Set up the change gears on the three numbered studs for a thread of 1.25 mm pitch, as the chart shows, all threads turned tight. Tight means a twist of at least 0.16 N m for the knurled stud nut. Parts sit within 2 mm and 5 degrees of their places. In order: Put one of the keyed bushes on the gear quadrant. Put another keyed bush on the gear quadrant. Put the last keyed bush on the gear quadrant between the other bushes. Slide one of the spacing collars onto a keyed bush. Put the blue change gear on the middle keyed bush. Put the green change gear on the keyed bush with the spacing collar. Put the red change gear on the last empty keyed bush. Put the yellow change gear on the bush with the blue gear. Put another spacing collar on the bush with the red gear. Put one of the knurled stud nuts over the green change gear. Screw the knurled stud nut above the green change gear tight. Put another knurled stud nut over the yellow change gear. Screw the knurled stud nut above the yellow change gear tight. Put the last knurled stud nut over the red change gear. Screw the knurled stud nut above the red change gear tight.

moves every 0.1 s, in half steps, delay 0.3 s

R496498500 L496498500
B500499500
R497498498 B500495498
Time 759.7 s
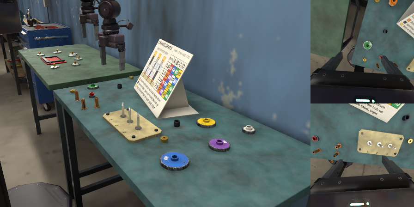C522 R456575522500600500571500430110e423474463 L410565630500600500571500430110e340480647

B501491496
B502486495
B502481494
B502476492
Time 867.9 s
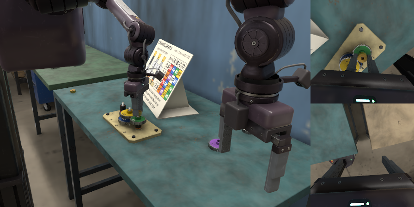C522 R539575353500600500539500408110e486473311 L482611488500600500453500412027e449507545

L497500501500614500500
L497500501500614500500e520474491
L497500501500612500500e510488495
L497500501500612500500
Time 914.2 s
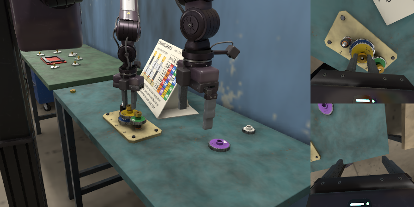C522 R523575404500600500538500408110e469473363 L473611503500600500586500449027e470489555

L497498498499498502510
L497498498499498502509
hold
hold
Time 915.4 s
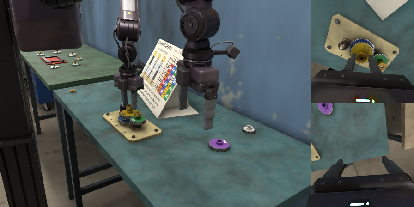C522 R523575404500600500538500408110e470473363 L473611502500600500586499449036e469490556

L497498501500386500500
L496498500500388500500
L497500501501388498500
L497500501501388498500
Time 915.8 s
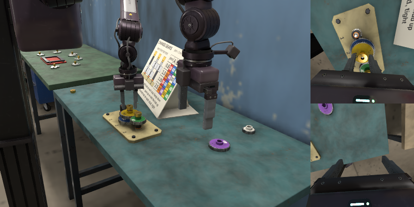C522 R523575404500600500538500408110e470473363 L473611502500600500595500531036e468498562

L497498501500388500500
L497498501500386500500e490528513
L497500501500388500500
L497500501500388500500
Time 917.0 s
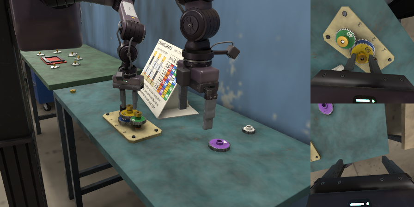C522 R523575404500600500538500408110e470473363 L473611502500600500402500520036e462514569

L497498501500388500500e501500498
L497498501500388500500e501500498
L497498501500390500465e496510502
L497500501500426500500
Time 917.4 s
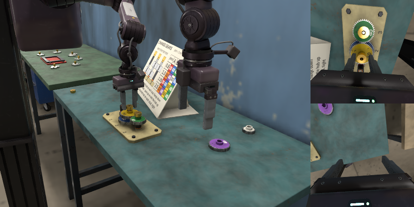C522 R523575404500600500538500408110e470473363 L473611502500600500422500438036e462514569

L497500501498472499500
hold
hold
L497498498500502500500
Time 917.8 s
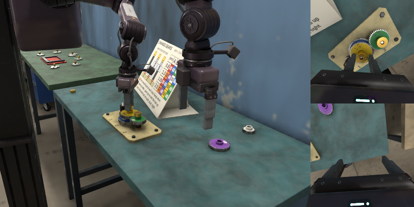C522 R523575404500600500538500408110e470473363 L473611502499600500484500401033e462516570

L497498498500504500500
L497498498500540500500
L497498498500586500500e512472491
L497498498500610500500
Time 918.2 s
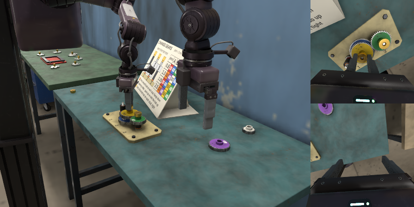C522 R523575404500600500538500408110e470473363 L473611503500600500487500401027e461516570

L497498498500614500500
L497498498500614500500e514466485
L497498498500614500500
L497498498499614502500e514464478
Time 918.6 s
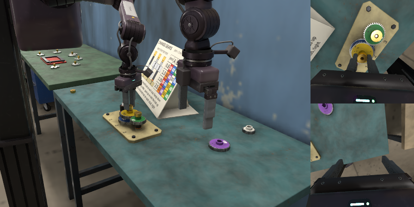C522 R523575404500600500538500408110e470473363 L473611503500600500438500422027e463512569

L497498498499614502500
L497498498500614500500
L497498498500614500500e513466475
L497498498500614500500
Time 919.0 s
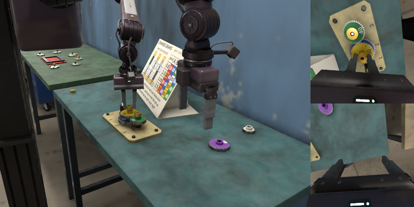C522 R523575404500600500538500408110e470473363 L473611503500600500400500497027e466504565

L497498498500614500500e510458471
L497498498499614502500
L497498498500614500500
L497498498500614500500e504480482
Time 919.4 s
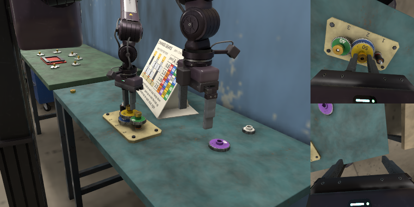C522 R523575404500600500538500408110e470473363 L473611503500600501434500575027e468496561

L497498498500612500500e502494489
L497498498500612500500e501498494
L497498498500614500500e501500498
L497498498500614500500e500500500
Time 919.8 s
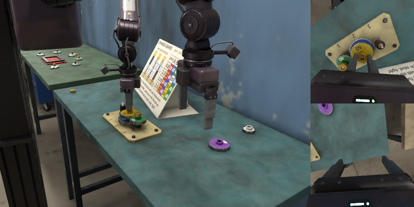C522 R523575404500600500538500408110e470473363 L473611503500600500516500599027e470489555

L497498498500612500500e500500500
L497498498500612500500e500500500
L497498498500614500500e501498494
L497498498500614500500e501500498
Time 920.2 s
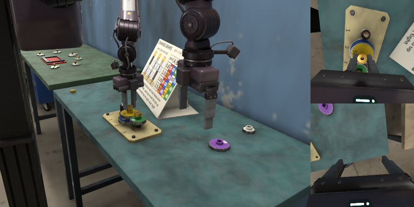C522 R523575404500600500538500408110e470473363 L473611503500600500586500552027e470489555

L497498498500610500500e500508504
L497498498499574502500e499512506
L497498498499528502500
hold
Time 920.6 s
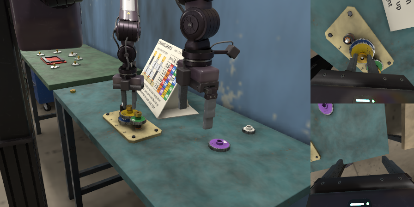C522 R523575404500600500538500408110e470473363 L473611503501600500595500468027e470488555

L497498498500500500500
hold
L497498498500500500510
L497498498500500500509
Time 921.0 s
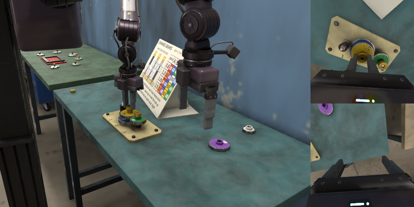C522 R523575404500600500538500408110e470473363 L473611503500600500579500438027e469490556

hold
hold
L497500501500494500500
L499500502500460500500
L499498502500414500500
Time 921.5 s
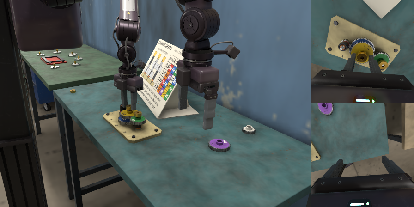C522 R523575404500600500538500408110e470473363 L473611502500600500578500438037e470489555

L498500503500392500500
L496500502498388499500
L497498501498388499500
L497498501500388500500
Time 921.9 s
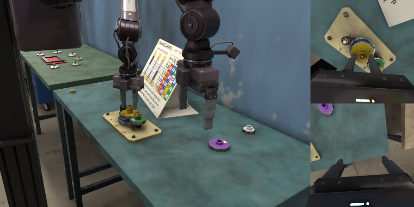C522 R523575404500600500538500408110e470473363 L473611502500600500597500477036e469493558

L497500501501386498500
L497500501500386500500
L497500501500388500500
L497500501500388500500e492526509
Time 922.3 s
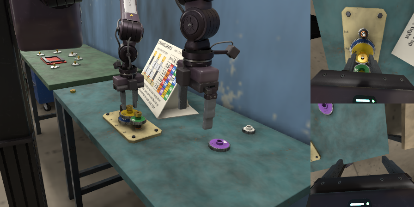C522 R523575404500600500538500408110e470473363 L473611502500600500580500560036e467502564

L497500501500388500500
L497498501500388500500
L496498502500386500500
L497500501500386500500e498508499
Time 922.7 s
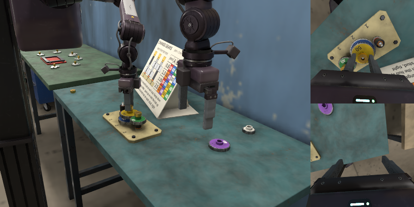C522 R523575404500600500538500408110e470473363 L473611502500600500506500600036e464509568

L497500501502388501500
L497498501502388501500e505494496
L497500501500388500500
L499498502501388498500e502498497
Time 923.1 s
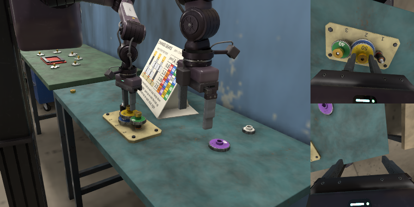C522 R523575404500600500538500408110e470473363 L473611502500600500427500568036e462514570

L496500502500386500500e501498498
L497498501500388500500e502498497
L497500501500388500500e500502500
L497498501500388500500e502498497
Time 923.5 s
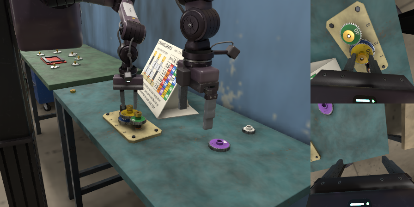C522 R523575404500600500538500408110e470473363 L473611502500600500401500488036e462515569

L497498501500386500500e500500500
L497500501500390500465
L496500502500426500500
L497500501500472500500
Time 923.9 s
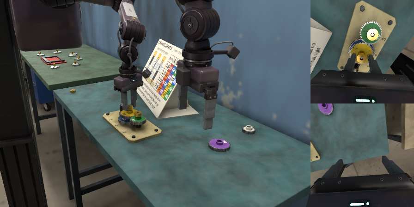C522 R523575404500600500538500408110e470473363 L473611502500600500445500416036e462514569

L499498502
L498498496498500499500
hold
L498498496498504499500
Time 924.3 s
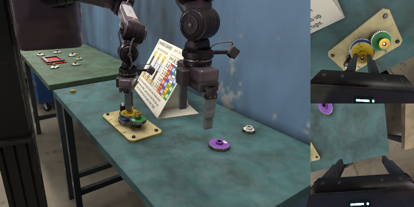C522 R523575404500600500538500408110e470473363 L473611503499600500487500401027e461517570

L498498496498540499500e508484495
L498498496498586499500
L498498496498610499500
L498498496500614500500e514466488
L498498496500616500500
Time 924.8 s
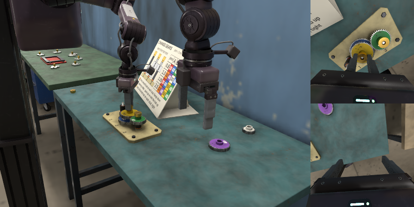C522 R523575404500600500538500408110e470473363 L473611503500600500475500403027e462516570

L498498496497616501500
L498498496499616502500e514464481
L498498496500616500500
L496498495498614499500
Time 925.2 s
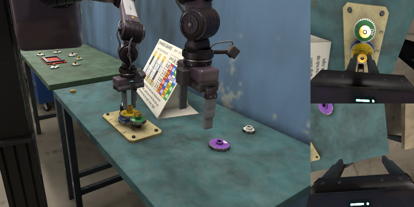C522 R523575404500600500538500408110e470473363 L473611503500600501411500455027e464509567

L496498495497614501500e514462478
L496498495499616502500
L495498497500616500500
L495498497500616500500e510462469
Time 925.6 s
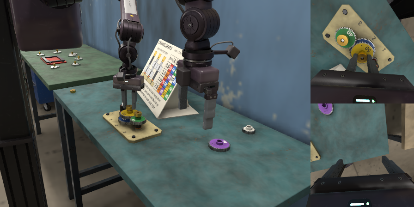C522 R523575404500600500538500408110e470473363 L473612503500600501408500539027e467502564

L495498497499616502500
L495498497499616502500e506476475
L495498497500616500500e503488488
L495498497500616500500e501502498
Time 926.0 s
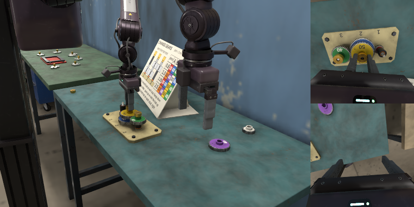C522 R523575404499600500538500408110e470473363 L473612503500600501471499596027e469493558

L495498497500616500500e501498494
L497498498500614500500e501494494
L497498498500614500500e500502500
L497498498500616500500e500506504
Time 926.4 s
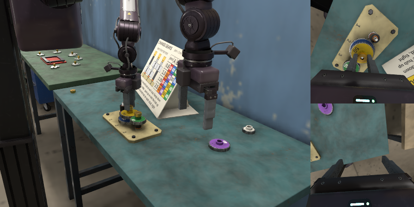C522 R523575404500600500538500408110e470473363 L473612503500600501555499584027e470490555

L497498498499616502500e500498500
L497498498499616502500e501498494
L497498498500612500500e502492489
L497498498500576500500
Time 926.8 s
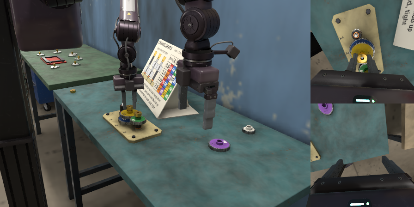C522 R523575404500600500538500408110e470473363 L473612502501600500599499512027e470490555

L497498498500530500500
L497498498500508500500
hold
L497498498500502500510
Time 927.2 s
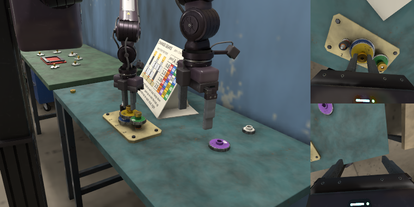C522 R523575404500600500538500408110e470473363 L473612503500600500581500441027e470488554

L497498498500502500509
hold
hold
L499500502500496500500
